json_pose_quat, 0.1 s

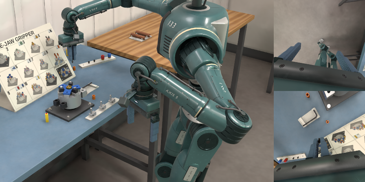R 547 -277 160, 0 0 -100, 78 62 0, 9. L 231 420 238, -1 0 -100, 58 -82 0, 110. Base. Camera 273 1456 945, -2 -87 -48, -100 1 3
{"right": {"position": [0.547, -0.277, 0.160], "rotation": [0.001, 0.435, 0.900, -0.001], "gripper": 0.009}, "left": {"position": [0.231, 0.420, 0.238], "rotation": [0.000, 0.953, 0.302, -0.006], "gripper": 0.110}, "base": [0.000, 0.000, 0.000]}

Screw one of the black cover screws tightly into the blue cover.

{"right": {"position": [0.551, -0.215, 0.160], "rotation": [0.001, 0.432, 0.902, 0.000], "gripper": 0.007}, "left": {"position": [0.232, 0.420, 0.238]}}
